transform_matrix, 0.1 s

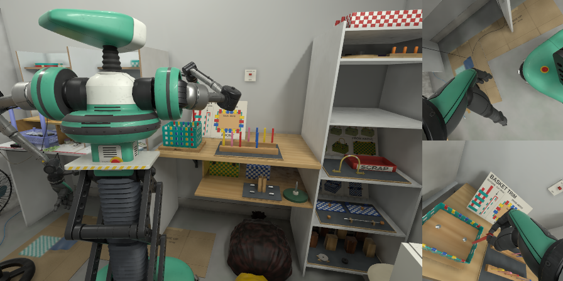R 567 -262 1103, 3 -1 -100, 97 -26 3, 0, tips 15 39 124, 16 56 125, 6 45 63, -10 43 56, -22 42 51. L 146 365 639, -50 2 -87, -87 0 50, 96, tips 15 12 123, 21 -106 124, 4 -106 125, -13 -107 122, -28 -104 102. Base. Camera -808 -331 1281, 95 -3 -30, -3 -100 0
right matrix: 0.259 0.965 0.029 0.567 0.966 -0.259 -0.006 -0.262 0.002 0.030 -1.000 1.103; gripper: 0.000; thumb: 0.015 0.039 0.124; index: 0.016 0.056 0.125; middle: 0.006 0.045 0.063; ring: -0.010 0.043 0.056; little: -0.022 0.042 0.051
left matrix: -0.010 -0.865 -0.501 0.146 -1.000 0.002 0.015 0.365 -0.012 0.501 -0.865 0.639; gripper: 0.096; thumb: 0.015 0.012 0.123; index: 0.021 -0.106 0.124; middle: 0.004 -0.106 0.125; ring: -0.013 -0.107 0.122; little: -0.028 -0.104 0.102
base: 0.000 0.000 0.000

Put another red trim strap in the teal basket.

right matrix: 0.267 0.963 0.030 0.558 0.964 -0.267 -0.006 -0.209 0.003 0.030 -1.000 1.103; thumb: 0.017 0.048 0.121; index: 0.018 0.047 0.121; ring: -0.010 0.044 0.055; little: -0.021 0.042 0.051
